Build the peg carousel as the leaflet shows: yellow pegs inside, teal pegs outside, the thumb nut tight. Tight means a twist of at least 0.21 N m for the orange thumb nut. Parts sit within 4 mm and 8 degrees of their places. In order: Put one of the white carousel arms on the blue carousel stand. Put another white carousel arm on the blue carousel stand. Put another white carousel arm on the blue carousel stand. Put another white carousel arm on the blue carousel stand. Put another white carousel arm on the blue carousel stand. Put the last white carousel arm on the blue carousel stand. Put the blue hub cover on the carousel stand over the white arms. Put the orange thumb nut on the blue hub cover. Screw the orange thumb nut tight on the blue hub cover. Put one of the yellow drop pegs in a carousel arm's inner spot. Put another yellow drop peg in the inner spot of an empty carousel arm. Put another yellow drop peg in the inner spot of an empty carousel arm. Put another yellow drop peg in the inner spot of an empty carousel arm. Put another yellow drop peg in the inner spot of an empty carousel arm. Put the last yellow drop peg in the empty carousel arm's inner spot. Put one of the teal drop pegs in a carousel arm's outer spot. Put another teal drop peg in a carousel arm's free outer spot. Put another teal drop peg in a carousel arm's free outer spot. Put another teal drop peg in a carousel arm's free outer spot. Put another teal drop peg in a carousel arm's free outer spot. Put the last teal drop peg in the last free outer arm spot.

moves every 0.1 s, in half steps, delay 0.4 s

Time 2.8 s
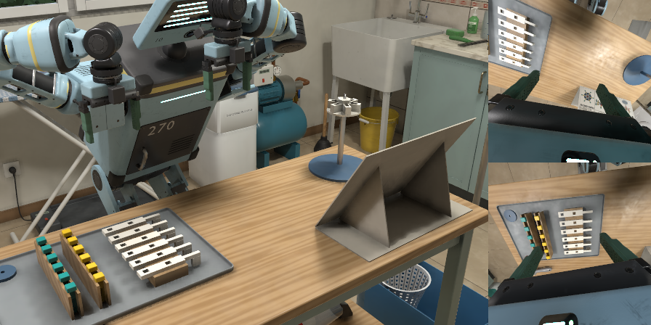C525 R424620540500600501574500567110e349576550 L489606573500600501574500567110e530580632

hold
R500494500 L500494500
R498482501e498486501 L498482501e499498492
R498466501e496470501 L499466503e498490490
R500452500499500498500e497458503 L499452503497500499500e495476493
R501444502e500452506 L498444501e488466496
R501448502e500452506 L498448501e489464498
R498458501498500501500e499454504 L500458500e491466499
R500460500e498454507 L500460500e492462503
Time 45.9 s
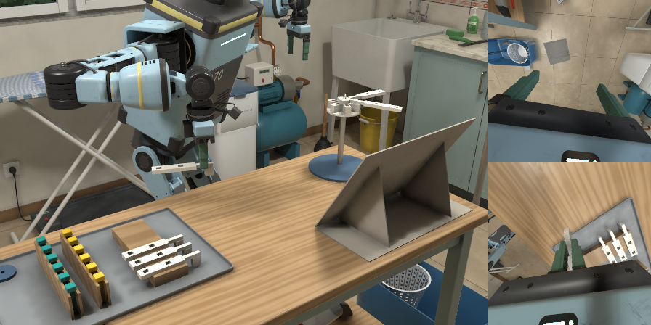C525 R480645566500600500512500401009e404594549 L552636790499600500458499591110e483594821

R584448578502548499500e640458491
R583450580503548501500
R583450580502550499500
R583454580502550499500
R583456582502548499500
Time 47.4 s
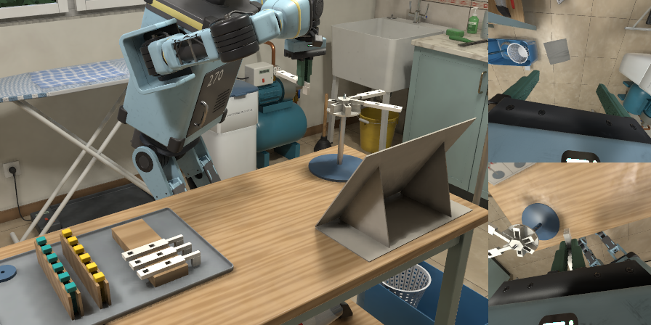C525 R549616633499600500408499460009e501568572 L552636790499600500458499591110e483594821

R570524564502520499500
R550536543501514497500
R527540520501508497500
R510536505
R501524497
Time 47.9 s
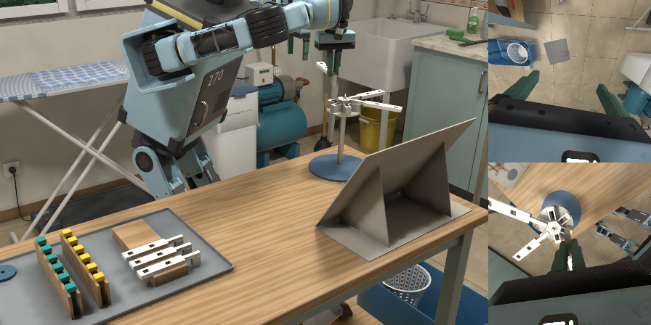C525 R571618655499600500401499486009e517569599 L552637790499600500458499591110e483594821

R499510498500500500500
hold
hold
hold
hold
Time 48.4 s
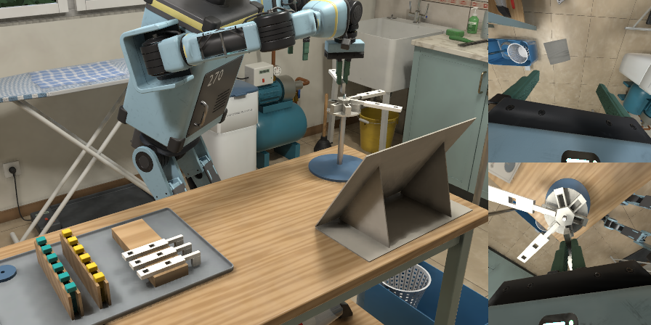C525 R574625657500600500401500489009e519573603 L552636790499600500458499591110e483594821

hold
R500504500
R500508500
R500514500
R501516497
R501514497
R499512498
R499514498
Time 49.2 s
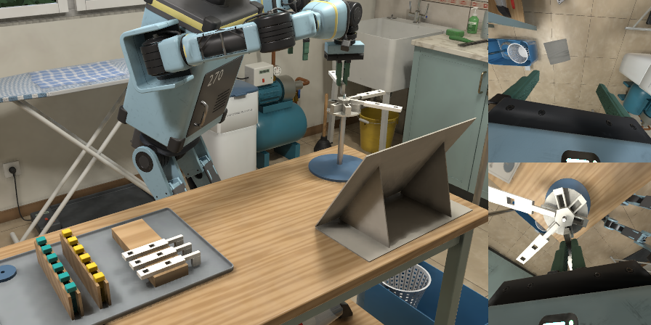C525 R574627657500600500401500489009e519574602 L552636790499600500458500591110e483594821

R501514497
hold
hold
hold
R499508498
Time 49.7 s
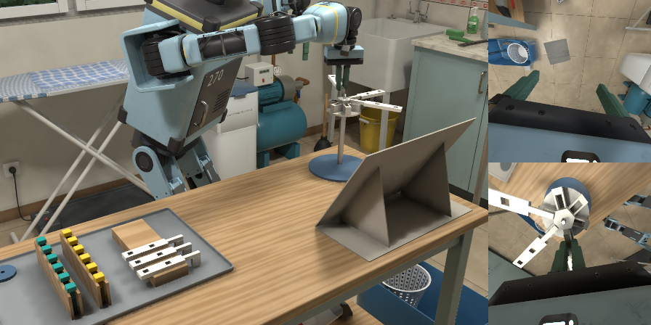C525 R574631657500600501401500489009e520576602 L552637790499600500458500591110e483594821

R499518498
R501522497
R501518497
R501512497
R499508498500500500515
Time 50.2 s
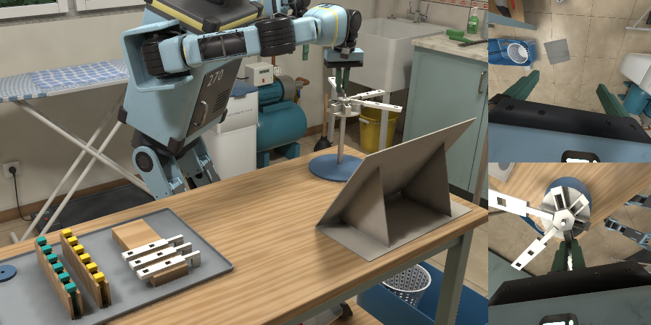C525 R574633657500600501401500489009e520577602 L552637790499600500458500591110e483594821

R499504498498500501510
hold
hold
hold
hold
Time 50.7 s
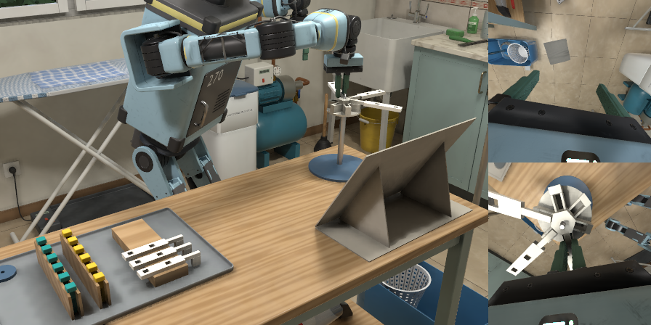C525 R574636657500600500401500490019e520578601 L552636790499600500458499591110e483594821

hold
R499474498502498499500
R492450490502496499500
R468446465499488498500
R441460437500480500504
R422474416500474500500
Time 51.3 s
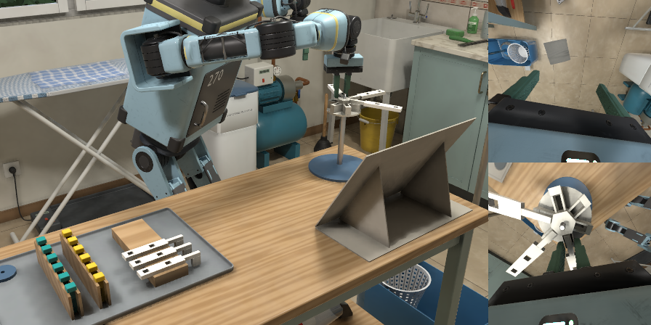C525 R574634657500600500401500489019e520577601 L552637790499600500458499591110e483594821

R415486408500470500500
R412496406498466501500
R412500406498462501500e422502403
R412504405499458503500e412506406
R412506405499458503500
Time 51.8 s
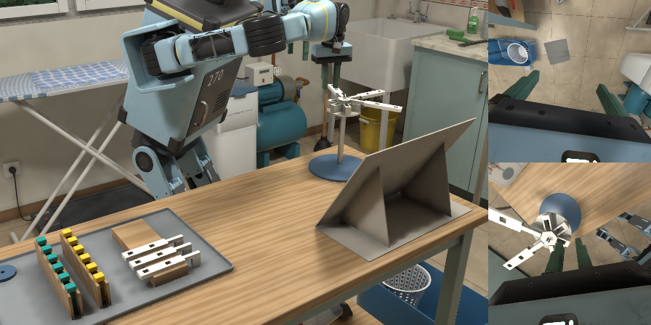C525 R557624637501600500405501467023e509572580 L552636790499600500458500591110e483594821

R412514405499456503500
R414516406500454500500
R412524406500452500500
R412530406498450501500
R415536408498450501500e377532460
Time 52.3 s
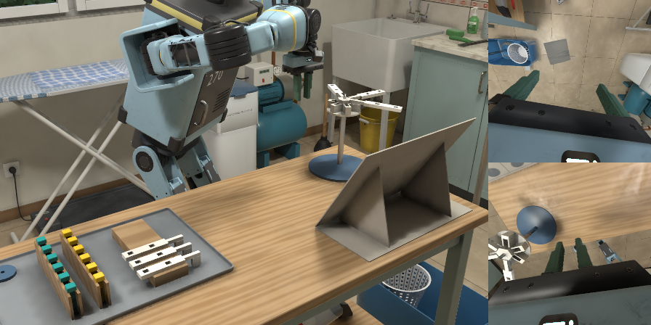C525 R536625615501600500422501437023e485575556 L552637790499600500458500591110e483594821

R418538409498450501505
R418540411498450501500
R416544411498450501500
R416544411498452501497
R416542411498452501500
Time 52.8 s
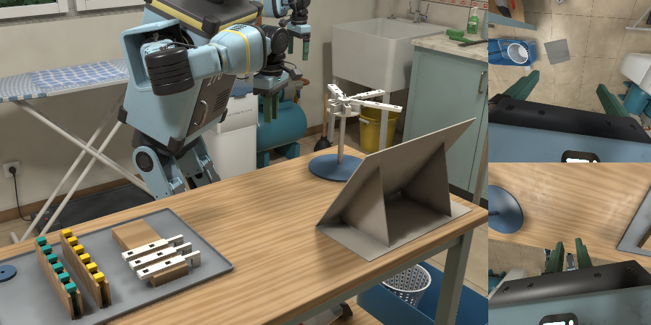C525 R511634587501600501463501407028e451584542 L552637790499600500458500591110e483594821

R419542413498452501500
R418542411498454501500
R418542411496456501500
R418544409498456501500e411512543
R418544411498458501505e427512544
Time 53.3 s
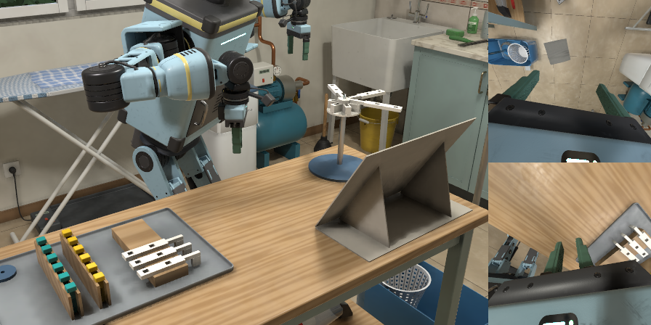C525 R488646564501600501507501400025e415593545 L552636790499600500458500591110e483594821

R420546414498462501500e438510540
R424556419498466501500e451506535
R430566426498470501500
R446578445499476503500
R468572465498482501500
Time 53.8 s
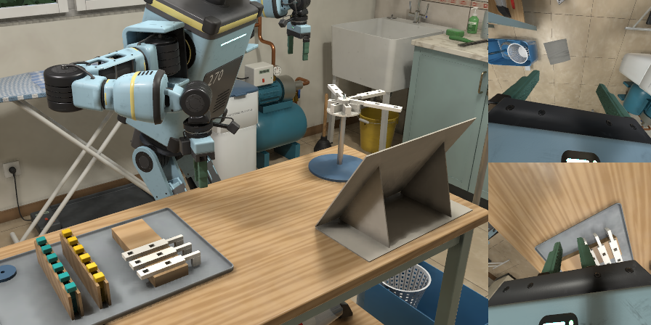C525 R467658540501600500543500410030e393596557 L552636790500600500458500591110e483594821

R485560482498488501503
R496540495
R502520499500498500496
R502508499
R500502500
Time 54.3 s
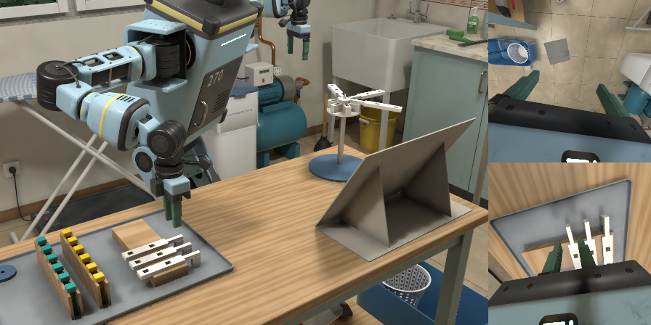C525 R457676529500600500557500418032e389595559 L552636790499600500458500591110e483594821

hold
hold
hold
hold
R500508500
R498518501
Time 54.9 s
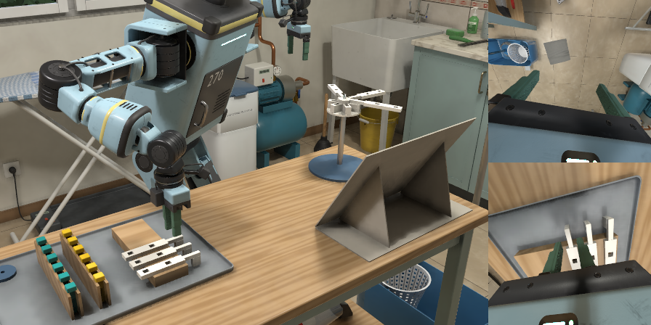C525 R457678529500600500558500419028e390595558 L552636790499600500458499591110e483594821

R498526501
R500526500
R502522499e503510497
R500516500500502500472e500510500
R500508500e500502500
R498506501500500500500e500500500
Re498500501
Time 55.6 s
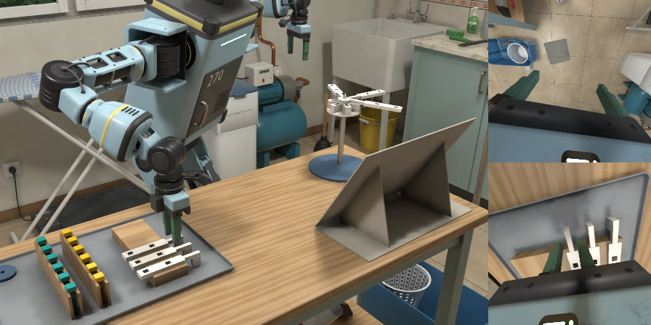C525 R457684529500600500558500419028e392596557 L552636790499600500458500591110e483594821

hold
hold
hold
hold
hold
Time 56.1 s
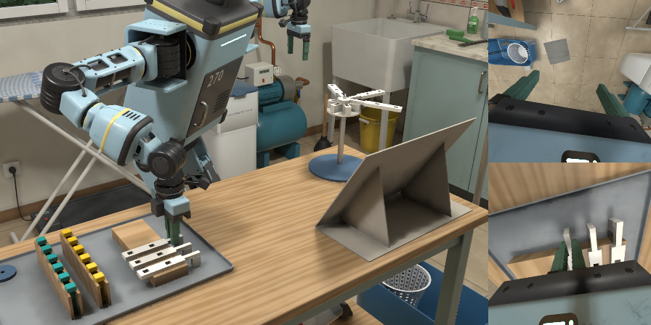C525 R456685529500600500558500418009e392597557 L552636790499600500458500591110e483594821

R500476500
R503446501
R510418509500496500500
R520406520500492500500
R542406538500488500500
R562412554502486499500
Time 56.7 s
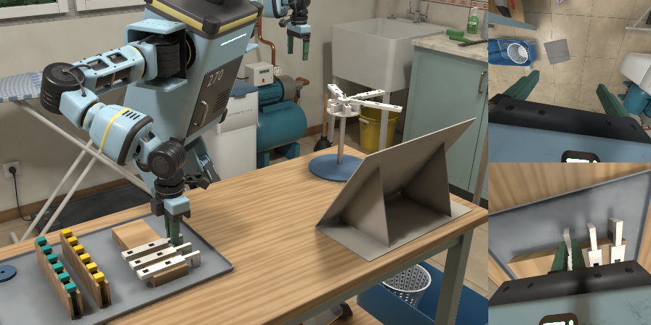C525 R457682529500600500558500418009e390596558 L552636790499600500458499591110e483594821

R577424565501484502500e540504468
R584436573501480502500e558504460
R587444575502478499500
R588446576502478499500
R588446576500478500500
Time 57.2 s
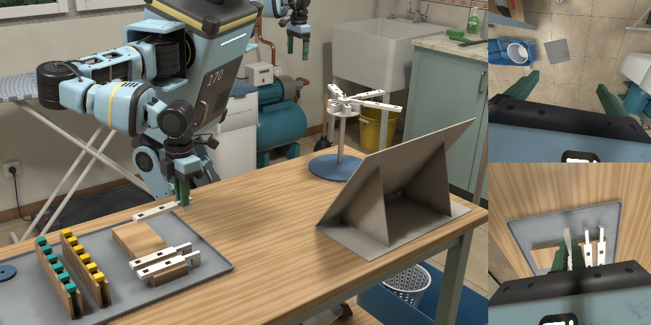C525 R467658538501600500565499424009e393596556 L552636790499600500458499591110e483594821

R586446577500476500500
R585446575502474499500
R588444576502474499500
R586446577502474499500e620464486
R585446575500474500500e622462496
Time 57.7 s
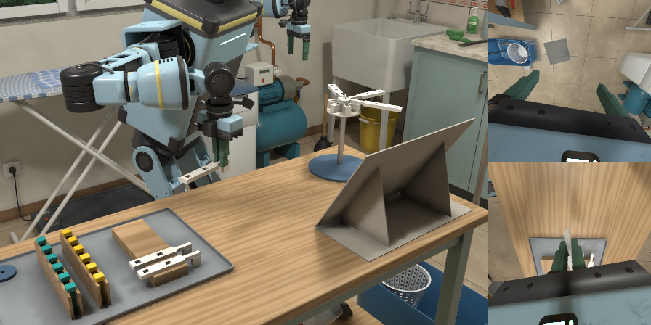C525 R492641561500600499581500441009e416592545 L552636790499600500458499591110e483594821

R585446575500474500500e624460508
R588450578502474499500
R588454578501474497500
R589464580500474500500
R592470581500474500500
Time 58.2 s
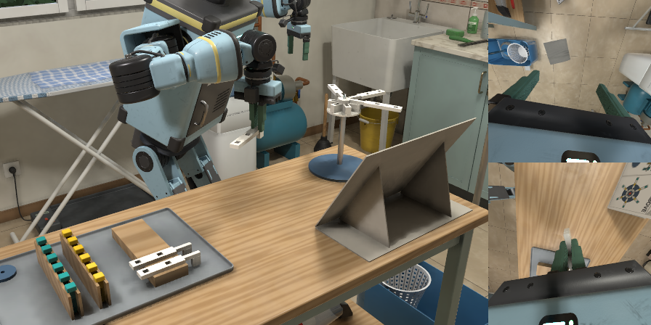C525 R513628579500600500592500460009e449584542 L552637790499600500458499591110e483594821

R594478583499476498500e611476557
R594486583501476497500e603480565
R594492583501478497500e600484574
R594498583499480498500
R596500582499480498500
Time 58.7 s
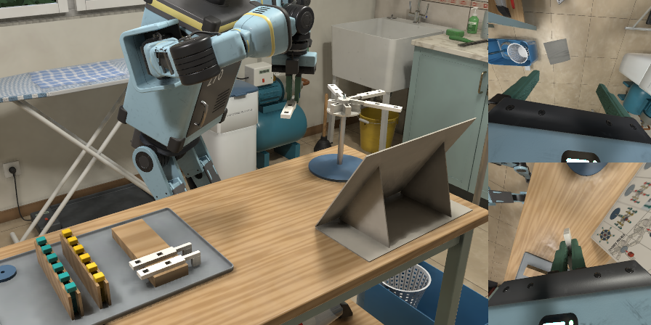C525 R537617601499600500599501483009e481576553 L552636790499600500458499591110e483594821

R596506582500482500500
R590510578499486498500
R574524562499488498500
R554536544501492497500
R531542521
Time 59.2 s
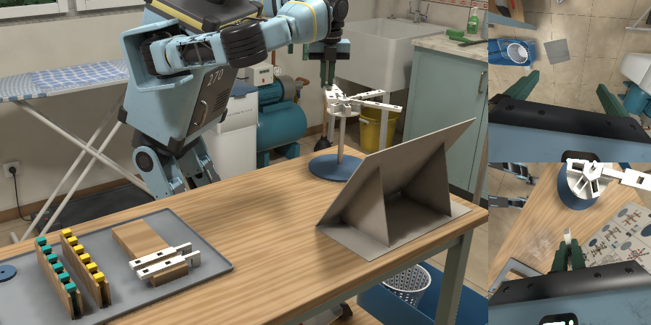C525 R562616623499600500600501503009e506574576 L552636790499600500458499591110e483594821

R510536503
R501522496
R499510496
hold
hold
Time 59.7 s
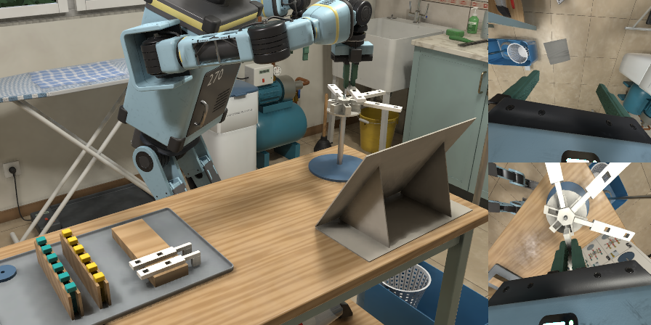C525 R577624636500600500599500511009e515578589 L552637790499600500458499591110e483594821

hold
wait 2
R500504500
R499508498
R499512498
R500514500
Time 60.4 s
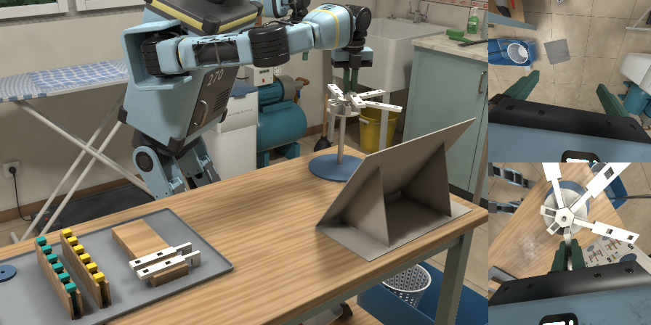C525 R577626636500600500599500510009e515579589 L552636790499600500458500591110e483594821

R501514502
R501514502
R501512502
R500512500
hold
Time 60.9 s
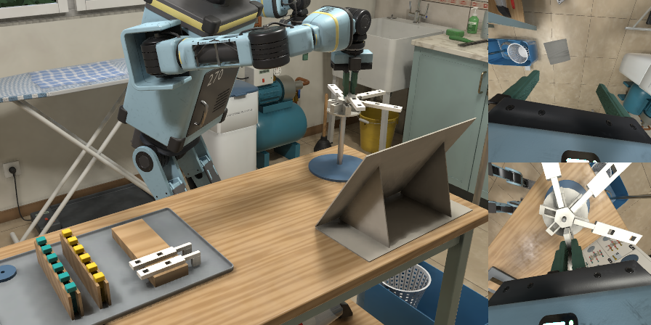C525 R577628636500600500599500510009e515581588 L552636790499600500458499591110e483594821

hold
R500500500
hold
hold
R500508500
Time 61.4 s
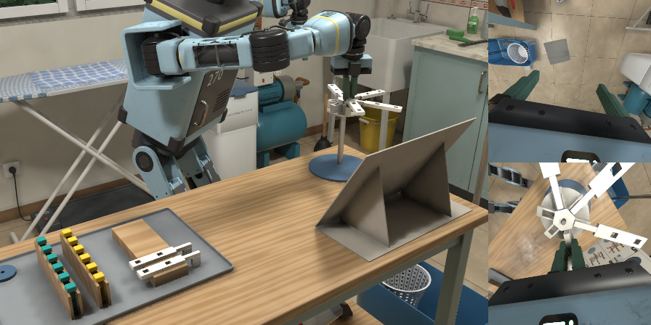C525 R577631636500600500599500510009e516582588 L552636790499600500458499591110e483594821

R500516500
R500520500
R500518500
R500514500
R500508500500500500515
R500502500498500501510
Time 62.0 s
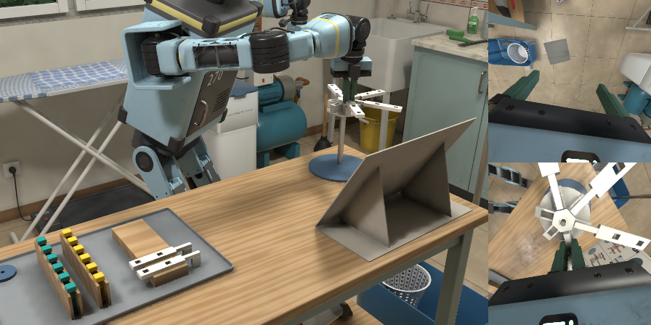C525 R577634636500600500599500510009e516583588 L552636790499600500458499591110e483594821

hold
R500500500
hold
hold
R497474497
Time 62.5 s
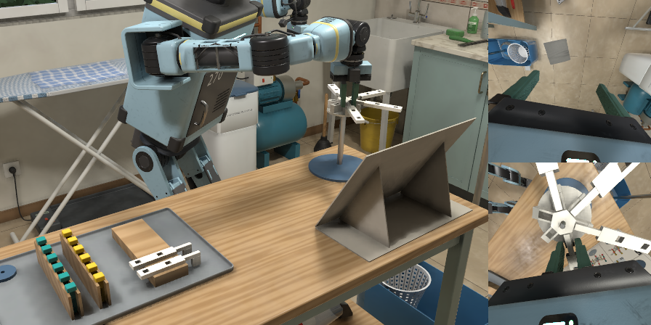C525 R577636636500600500599500510019e516584588 L552636790499600500458500591110e483594821

R490450491502502499500
R464446466502506499500
R436458436500512500504e448472423
R420474416500516500500e429478405
R411488409500516500500
R409496408501518502500
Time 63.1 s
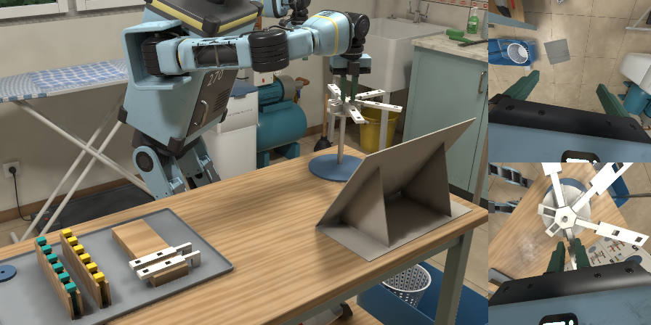C525 R571627631500600500600500507019e513580584 L552637790499600500458500591110e483594821

R407500409501522502500
R407506409501524502500
R408510406499524503500
R408516406499526503500e389514441
R409522408501526502500e381514450
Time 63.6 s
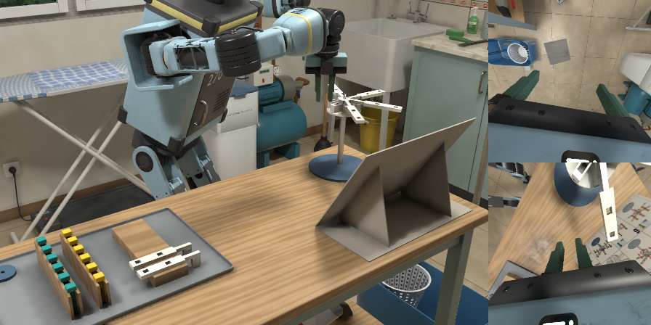C525 R548624607501600500599499490023e491578559 L552637790499600500458500591110e483594821

R409530410500526500500
R411536409500528500504
R413542413499528503500
R413544415499526503500
R414546412501526502500
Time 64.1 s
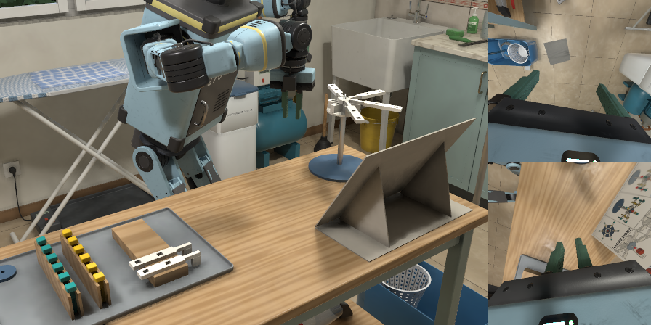C525 R526629585501600500595499469023e460583544 L552637790499600500458500591110e483594821

R414546412500528500500
R413546413498528501500
R413546415498526501500
R415546414498524501500
R415546414500522500500
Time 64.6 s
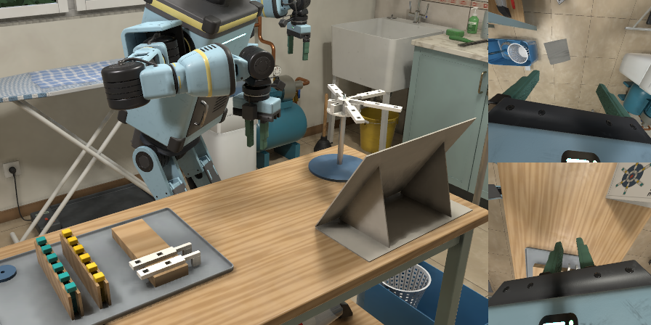C525 R500642559501600500582500443027e427592542 L552636790499600500458500591110e483594821

R415546414500522500500e428508531
R415550414498522501504e440510528
R422558420498518501500e456508525
R428568426500516500497e470506517
R444578446501514502500
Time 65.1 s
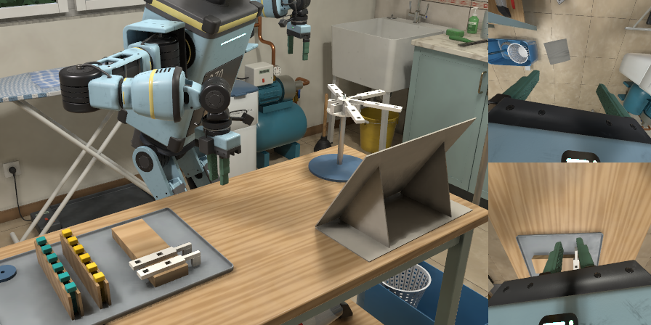C525 R477655535500600500568500427027e403595550 L552637790499600500458499591110e483594821

R464576466498510501500
R486560484498506501500
R495542493
R502522499
hold
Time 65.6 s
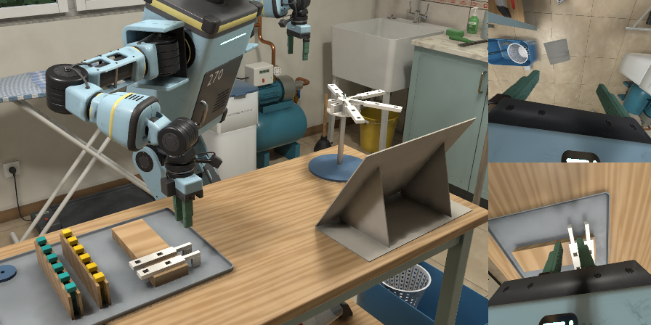C525 R463674521500600500558500419028e396596554 L552636790499600500458500591110e483594821

R500502500
hold
R500500500
hold
hold
